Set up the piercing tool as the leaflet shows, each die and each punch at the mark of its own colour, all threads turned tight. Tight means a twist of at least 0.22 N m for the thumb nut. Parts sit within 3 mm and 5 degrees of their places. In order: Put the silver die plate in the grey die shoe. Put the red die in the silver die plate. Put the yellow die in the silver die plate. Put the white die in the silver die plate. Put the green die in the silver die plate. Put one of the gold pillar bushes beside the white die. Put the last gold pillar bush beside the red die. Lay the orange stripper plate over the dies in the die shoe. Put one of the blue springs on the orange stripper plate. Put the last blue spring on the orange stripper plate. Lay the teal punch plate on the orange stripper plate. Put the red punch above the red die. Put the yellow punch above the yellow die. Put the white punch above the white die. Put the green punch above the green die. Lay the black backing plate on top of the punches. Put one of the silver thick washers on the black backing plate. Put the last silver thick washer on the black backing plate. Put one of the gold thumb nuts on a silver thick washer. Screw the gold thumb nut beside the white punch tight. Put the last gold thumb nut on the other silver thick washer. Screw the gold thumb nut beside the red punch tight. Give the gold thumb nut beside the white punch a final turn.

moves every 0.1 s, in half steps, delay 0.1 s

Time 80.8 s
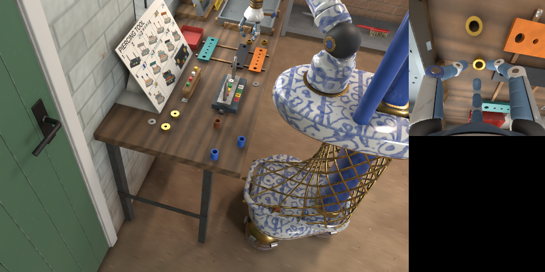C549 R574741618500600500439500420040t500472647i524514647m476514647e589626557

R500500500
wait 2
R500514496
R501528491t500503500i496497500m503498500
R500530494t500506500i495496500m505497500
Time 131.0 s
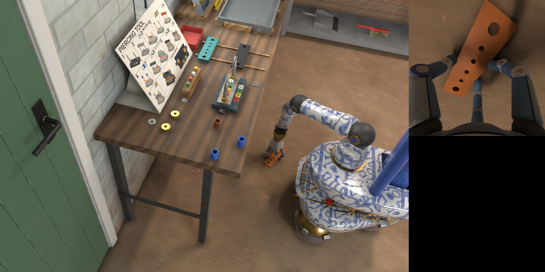C549 R638938590503600500425502566057t500451646i526517645m476516645e638799561

R501508497496500495500
hold
Rt500507499i497496499m504495499
hold
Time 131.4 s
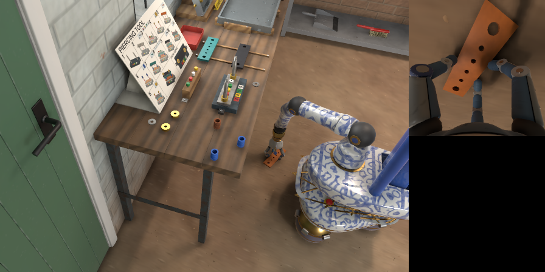C549 R638938591505600498425505566056t500451646i526517645m476516645e636801559

hold
hold
Ri498497500
Rt500507500
hold
hold
R500500500500500500500
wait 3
R500500500
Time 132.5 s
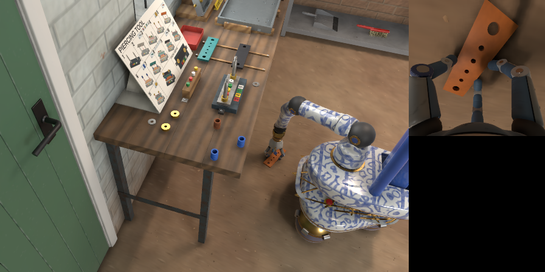C549 R638938591505600498425505566056t500451647i526517645m477516645e636800560

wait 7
Rm502496499
Rt500506499i503500500m496499500
Rt500505500i510504501m488504501
Rt500504500i512505501m485506501
Rt500504500i513505501m486505501
Rt500504500i511504501m488505501
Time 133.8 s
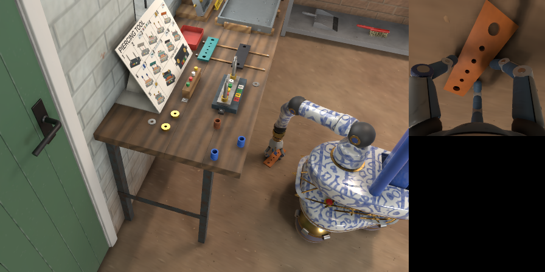C549 R639938590505600498425505566064t500452647i531520646m470519646e636800559

Rt500505500i510504501m490504501
hold
Rt500505499m493503500
hold
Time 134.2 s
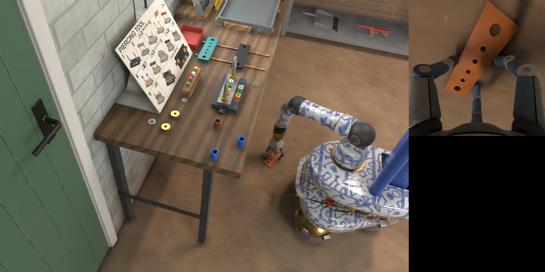C549 R639938590505600498425505566074t500455647i539522646m461522646e636800560

Rm496502500
hold
Rt500504500i500500501m501500501
R498504501497500499500t500506499i493496499m508496499
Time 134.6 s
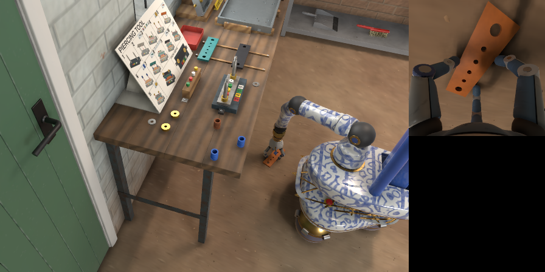C549 R639938591505600498425505566076t500456646i540522646m457524646e636800560

Ri492496499
Rt500506499m509496499
hold
R501504497i496496499
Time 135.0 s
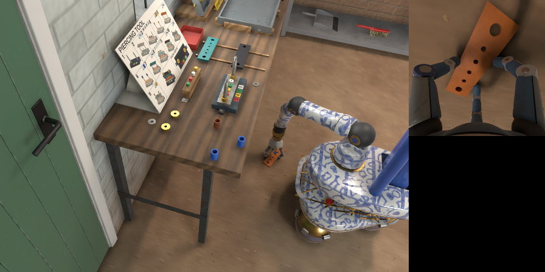C549 R638938591505600497425506566069t500458646i535521646m461522646e635801559

R501506497
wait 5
R501506497
hold
hold
R499502498501500502500i497497500m504497500
R499502498502498504500t500502500i500498501m501499501
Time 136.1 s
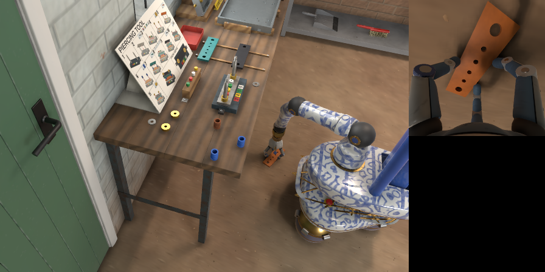C549 R638938591505600498425506566068t500458646i534521646m463522646e635801559

R501502497502498506500t500496500i506502501m496501501
R499500498504498505500t500493501i509503501m493503501
R499498498504498505500t500493500i510503500m493503500
Rm495502500
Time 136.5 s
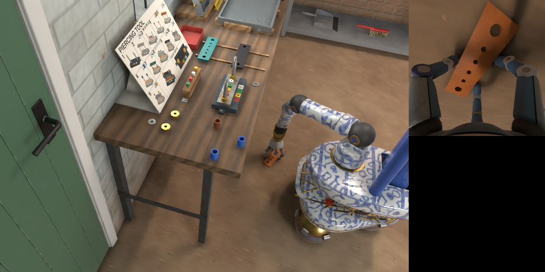C549 R638938590502600500424502565078t500452647i540524647m459524647e637799561

R500498500501500502500i502501500m498501500
hold
hold
Rt500501500
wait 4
R500504500
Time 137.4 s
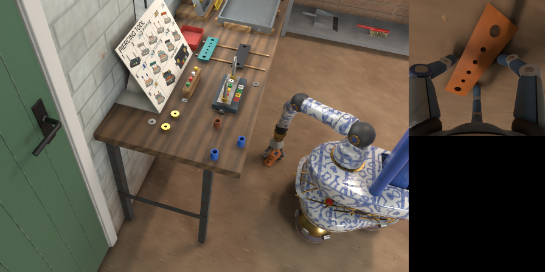C549 R638938590501600501424500565084t500450646i543525647m456525647e639798563

R501506502
R501506502
R499500498
hold
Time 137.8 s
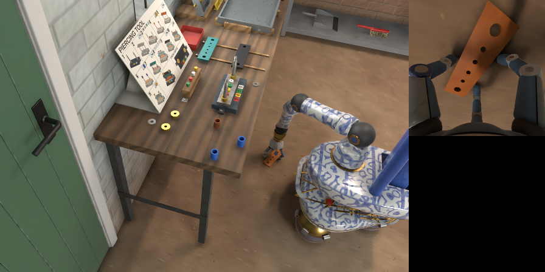C549 R638938591501600501424500565084t500450646i543525647m457525646e639799563

R500500500
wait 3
Rt500504500i496498500m504498500
Rt500505500m504497500
Rt500505500i496497500
Rt500505500i496497500m504497500
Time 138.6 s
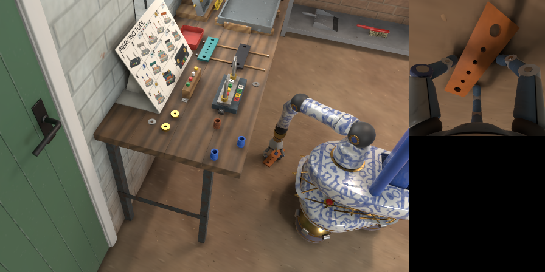C549 R638938590501600501424500565079t500453646i541524647m458524647e639798563

Rt500499500i496497500m504497500
Rt500499500i495498500m504498500
Ri495497500m505498500
R500502500m505498500
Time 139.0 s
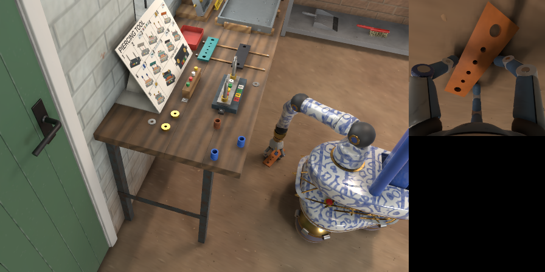C549 R638938590501600501424500565074t500453646i537522647m461522647e639798563

R500504500i495497500
Ri495497500m505498500
Rm505498500
Rm505498500
Ri495497499
Rm505498499
Ri495497499
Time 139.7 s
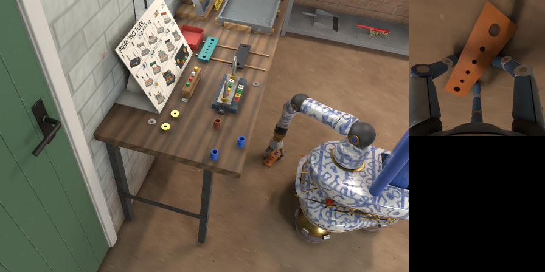C549 R638938591501600501424500565069t500452646i534520647m464520647e639798563

Ri496497500m505497500
hold
Ri496497500
Ri495496500m505497500
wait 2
Ri494496499m505497499
Rt500501500m505497499
hold
Rm505497500
hold
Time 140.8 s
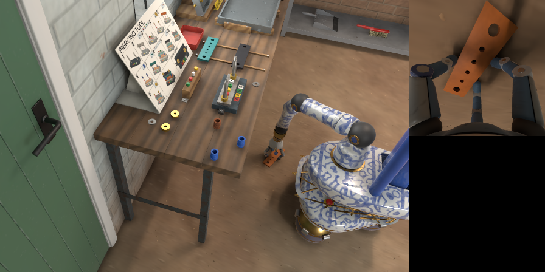C549 R638938591500600501424500565065t500452647i531519647m469519647e639798563

hold
Ri495496499m505496499
Ri495496499
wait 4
Rm501499499
hold
Rt500503500m504497499
Rt500507499i492493497m509494498
R504504498t500511498i487490495m513492496
hold
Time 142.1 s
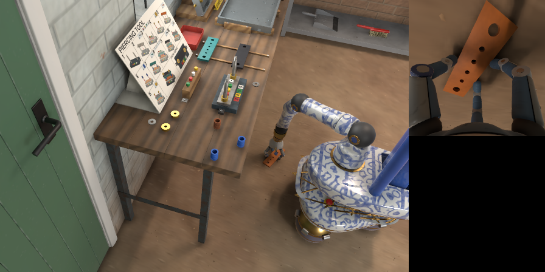C549 R638938591500600501424500565061t500452647i528519647m471518646e639799563

R502504499t500511499m509492497
hold
hold
R500498500
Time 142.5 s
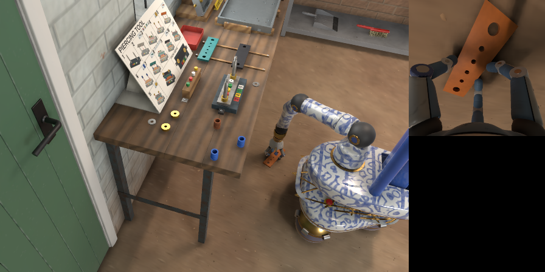C549 R638938591501600501424500565052t500452646i521516644m479517645e639799562

R499496498
R501496497
R502494499
R500490500
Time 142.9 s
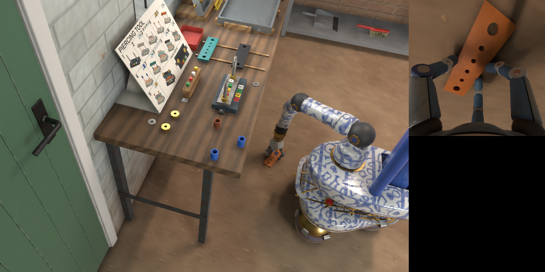C549 R638938590501600501424500565049t500453647i519516644m480516644e639798563

R500486500
R500486500t500508499i495495499m504495499
R500486500t500507499i495497500m505497499
R498484501t500498501i507504504m494503503
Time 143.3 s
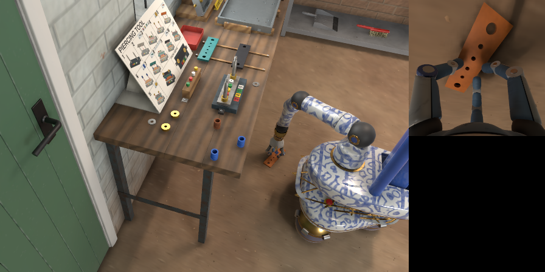C549 R638935590501600501424500565032t500465645i515509642m484509643e639795563

R500490500t500501502i504502504m497502504
Rt500502501i501501503m498501503
Ri498499501
Rt500505500i496498500m504498500
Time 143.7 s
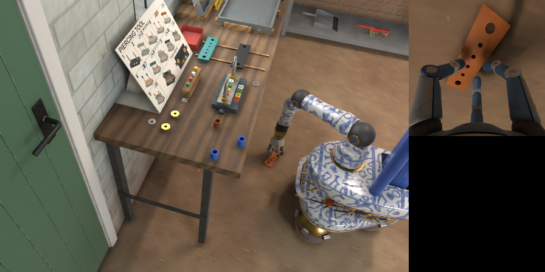C549 R638933590501600501424500565034t500467646i518511646m481511646e639793564

Rt500504500i496498500m504498500
Rt500504500i496498500m504498500
Rt500505500i496498500m504498500
Ri496498500m504498500
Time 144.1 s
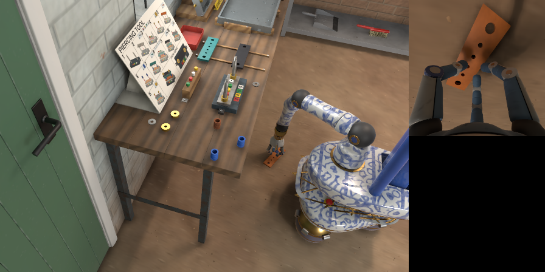C549 R638933590501600501424500565025t500472646i514508646m485509646e639793564

Rt500504500i496497500m504498500
Rt500504500i496497500m504497500
Rt500504500i496497500m504497500
Rt500504500i496498500m504497500
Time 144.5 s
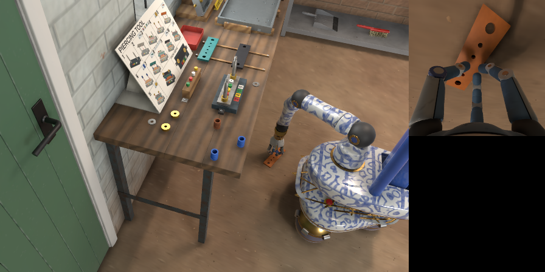C549 R638933590501600501424500565014t500478646i510505647m490506647e639793564

Rt500505500i495498500m504498500
Rt500505500i495498500m504498500
Rt500505500m504498500
Rt500505500
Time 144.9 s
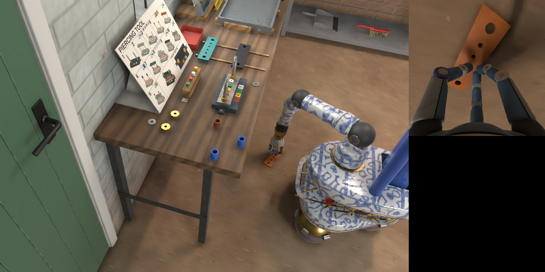C549 R638933590501600501424500565005t500484646i506503648m493504647e639793564

Rt500504500i502501499m500501499
R499500498500506500500t500497500i509506499m492505499
R498500496500514500500t500490500i513508499m487508499
R500498496500520500500t500485500i516510500m483510500
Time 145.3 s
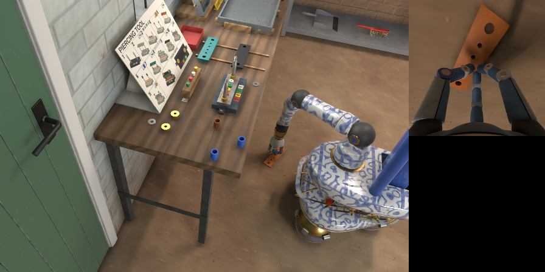C549 R638933590501600501426500568009t500485646i510506647m490506647e638793564

R498498496500524500500t500483500i517510500m483510500
R498500494500524500500t500482500i517510500m483510500
R498500494500524500500t500482500i517510500m483510500
R498500496500526500500t500482500i517510500m484510500
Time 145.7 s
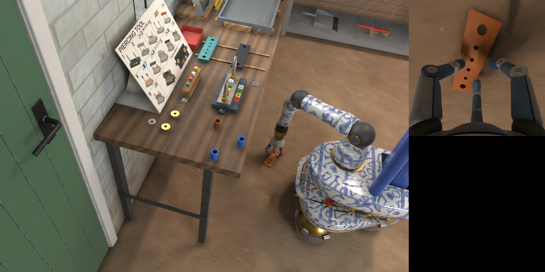C549 R638933589501600501441500581060t500461647i532519647m467519647e637793562

R500498496500526500500t500482500i517510500m484510500
R500498494500524500500t500482500i516509500m484509500
R498500494500522500500t500482500i516509500m483509500
R498500494500524500500t500486499i513508499m486508499
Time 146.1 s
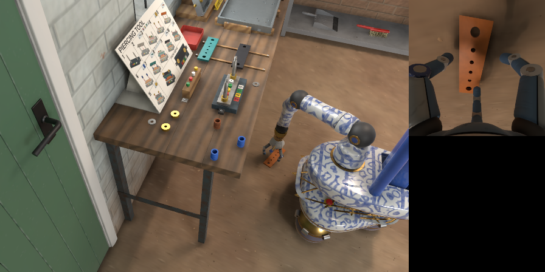C549 R637933588501600501456500590100t500441647i550529647m450529647e636792562

R498500494500524500500m492505499
R498500494500524500500t500497500
R498500494500524500500i502501500
R498498494500524500500
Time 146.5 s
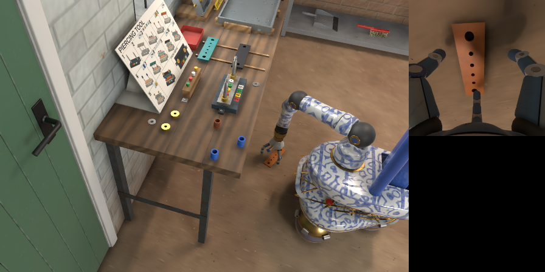C549 R637933587501600501473499596123t500430646i560535646m440535647e635793561

R500498494500524500500
R500500494500524500500
R498500496500524500500
R498498496498524501500
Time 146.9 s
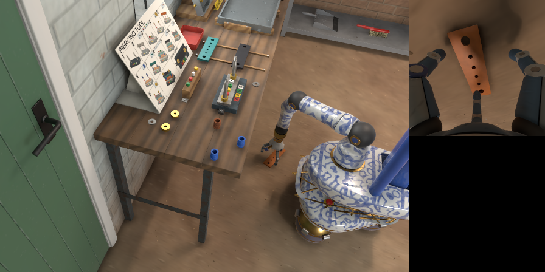C549 R637933586501600501492499600124t500430647i561535647m440535646e634792560

R498498494498524501500
R498500494500524500500
R498500494500524500500
R500500494500524500500e489502489
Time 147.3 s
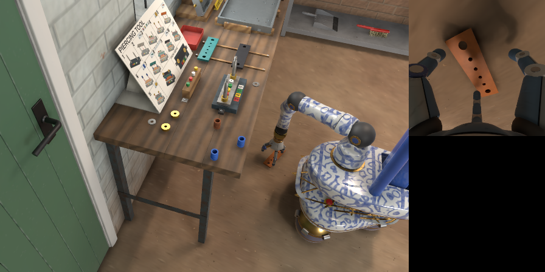C549 R636933584501600501511499599124t500430647i561535647m440535646e632792559

R498500494500524500500
R498500496500524500500
R500498496500524500500
R500498494499524498500
